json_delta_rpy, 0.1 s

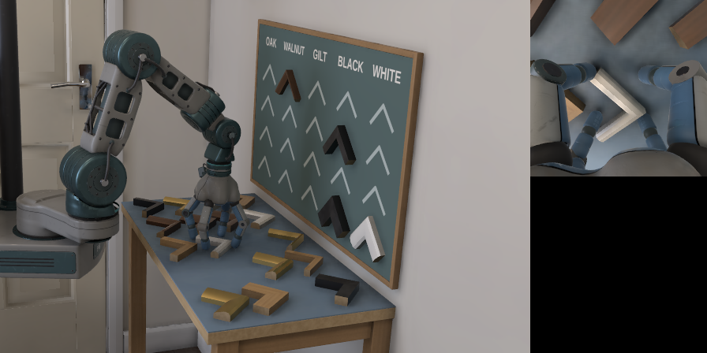R 441 43 20, -3 1 -100, 92 -40 -3, 86, tips 0 -51 158, 47 0 157, 0 54 158, -47 0 157. Base. Camera 406 -1628 641, 9 96 -27, 100 -7 5

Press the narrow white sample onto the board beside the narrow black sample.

{"arm": {"position": {"x": -0.1, "y": 0.0, "z": 1.1}, "grip": 0.44, "thumb": {"thumb_x": 0.0, "thumb_y": 4.0, "thumb_z": -0.8}, "index": {"index_x": -6.0, "index_y": 0.0, "index_z": -1.0}, "middle": {"middle_x": 0.0, "middle_y": -5.8, "middle_z": -0.9}, "ring": {"ring_x": 6.0, "ring_y": 0.0, "ring_z": -1.0}}}
